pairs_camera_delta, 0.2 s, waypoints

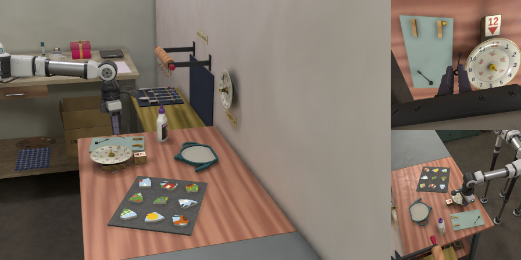R -293 1 1639, 6 94 35, 36 30 -88, 10. Base. Camera 744, 1 -92 -39

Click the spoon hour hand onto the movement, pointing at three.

position x=-2 y=+2 z=-10 rotation rx=-2.1 ry=+9.8 rz=+1.8 grip=-3 | base forward=+0 left=+0 turn_left=+0.0
